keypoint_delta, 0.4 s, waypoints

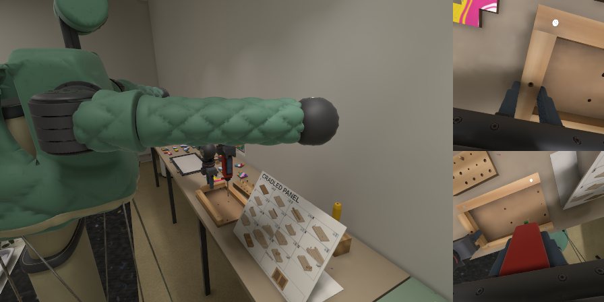R -11 467 995, 0 100 -1, 33 0 -94, 42. L -112 657 1189, 0 100 0, 44 0 -90, 29. Base. Camera 1515, -1 36 93, 100 3 0

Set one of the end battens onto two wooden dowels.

R500499499504500493497501511 L501508500487500526512500473 B500500500
